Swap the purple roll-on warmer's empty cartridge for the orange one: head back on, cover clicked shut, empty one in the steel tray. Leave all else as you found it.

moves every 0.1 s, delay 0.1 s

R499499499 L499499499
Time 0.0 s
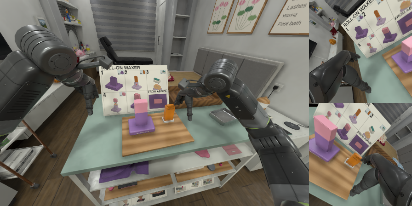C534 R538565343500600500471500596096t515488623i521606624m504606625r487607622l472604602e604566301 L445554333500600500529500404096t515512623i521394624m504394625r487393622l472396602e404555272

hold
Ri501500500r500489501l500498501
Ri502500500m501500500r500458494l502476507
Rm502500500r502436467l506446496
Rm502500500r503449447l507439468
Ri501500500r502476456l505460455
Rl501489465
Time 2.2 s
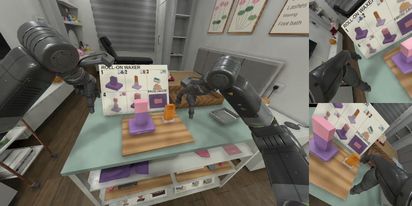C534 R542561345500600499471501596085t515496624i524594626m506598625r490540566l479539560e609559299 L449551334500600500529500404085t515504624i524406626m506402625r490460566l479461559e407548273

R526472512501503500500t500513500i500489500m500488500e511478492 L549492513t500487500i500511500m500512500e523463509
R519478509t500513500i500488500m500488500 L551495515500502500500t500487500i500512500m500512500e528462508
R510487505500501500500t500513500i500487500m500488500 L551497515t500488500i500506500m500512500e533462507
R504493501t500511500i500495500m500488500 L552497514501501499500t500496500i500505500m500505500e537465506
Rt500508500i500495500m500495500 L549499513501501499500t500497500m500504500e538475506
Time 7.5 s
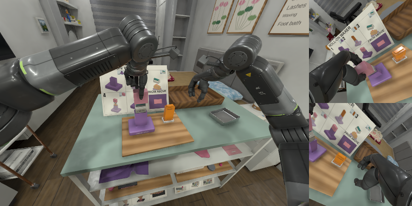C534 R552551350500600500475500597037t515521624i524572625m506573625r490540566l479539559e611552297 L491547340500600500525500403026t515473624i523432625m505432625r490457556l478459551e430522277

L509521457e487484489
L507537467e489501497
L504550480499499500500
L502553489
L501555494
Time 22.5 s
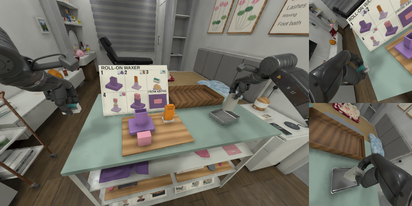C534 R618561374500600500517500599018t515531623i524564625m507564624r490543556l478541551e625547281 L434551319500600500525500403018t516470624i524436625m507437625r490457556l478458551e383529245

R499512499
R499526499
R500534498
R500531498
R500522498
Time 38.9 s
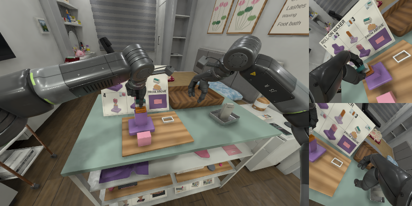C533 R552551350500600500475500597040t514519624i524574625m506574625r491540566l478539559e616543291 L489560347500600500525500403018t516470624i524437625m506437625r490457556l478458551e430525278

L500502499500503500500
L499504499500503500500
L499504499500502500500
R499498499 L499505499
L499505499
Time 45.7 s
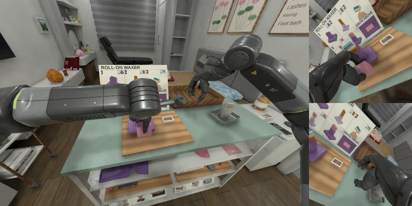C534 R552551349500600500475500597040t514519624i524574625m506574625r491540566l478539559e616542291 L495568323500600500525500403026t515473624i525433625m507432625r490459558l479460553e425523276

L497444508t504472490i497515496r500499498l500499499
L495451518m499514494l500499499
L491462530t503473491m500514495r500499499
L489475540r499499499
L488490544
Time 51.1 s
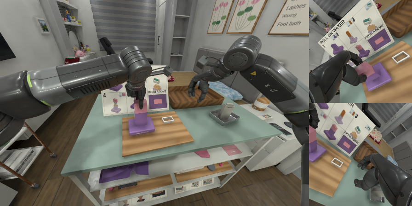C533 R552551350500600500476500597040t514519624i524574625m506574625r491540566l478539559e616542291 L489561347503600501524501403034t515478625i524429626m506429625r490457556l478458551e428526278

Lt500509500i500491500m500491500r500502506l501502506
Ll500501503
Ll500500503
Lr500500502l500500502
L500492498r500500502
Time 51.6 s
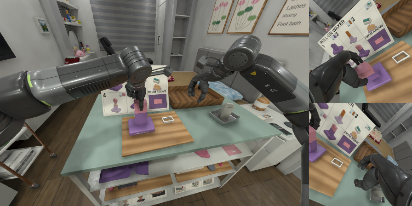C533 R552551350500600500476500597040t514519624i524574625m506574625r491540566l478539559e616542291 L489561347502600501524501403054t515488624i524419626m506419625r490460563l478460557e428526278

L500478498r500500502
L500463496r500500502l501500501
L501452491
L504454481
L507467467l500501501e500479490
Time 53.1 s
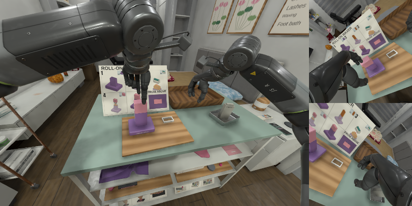C533 R552551350500600500475500597040t514519624i524574625m506574625r491540566l478539559e616542291 L494540329503600501524501403054t515488624i524419626m506419625r490460566l478461560e428513272

hold
hold
hold
hold
hold
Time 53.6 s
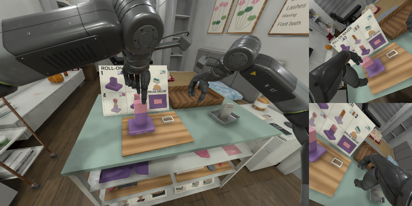C533 R552551350500600500475500597040t514519624i524574625m506574625r491540566l478539559e616542291 L494540329503600501524501403054t515488624i524419626m506419625r490460566l478461560e428513272

hold
hold
hold
hold
hold
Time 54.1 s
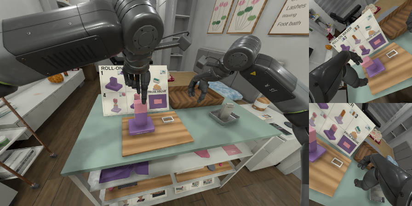C533 R552551350500600500475500597040t514519624i524574625m506574625r491540566l478539559e616542291 L494540329503600501524501403054t515488624i524419626m506419625r490460566l478461560e428513272

done
